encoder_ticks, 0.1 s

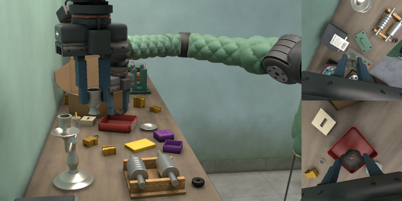R joints -42 88 46 123 91 -94 104, 546 -554 68, 1 0 -100, -95 -31 -1, 59. L joints 128 13 -122 81 -50 78 140, 837 -45 275, 0 0 -100, -100 4 0, 26. Torso joints 507. Base. Camera 1060 518 436, -50 -82 -27, -86 51 2
1573,3053,2569,3453,3079,984,3234,59,3500,2199,659,2965,1484,2935,3641,26,507,0,0,2048

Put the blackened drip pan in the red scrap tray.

1573,3048,2569,3454,3076,980,3231,54,3500,2200,659,2965,1484,2935,3641,22,507,0,0,2048
